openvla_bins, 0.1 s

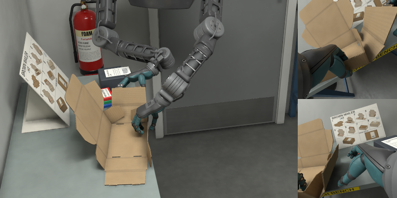R -74 -13 2017, -20 94 -28, -97 -16 18, 90, tips 15 -6 125, 21 99 125, 4 99 126, -12 99 122. L -10 112 1879, 0 83 55, 99 -7 10, 25, tips 15 -28 124, 21 -63 125, 4 -73 125, -12 -67 121. Base. Camera 1897, -5 -86 -51

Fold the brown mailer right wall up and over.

129 127 130 128 127 130 240 128 128 128 128 128 128 128 128 128 128 128 128 129 127 127 126 135 127 46 128 127 128 128 129 128 128 129 128 128 129 128 128 128 128
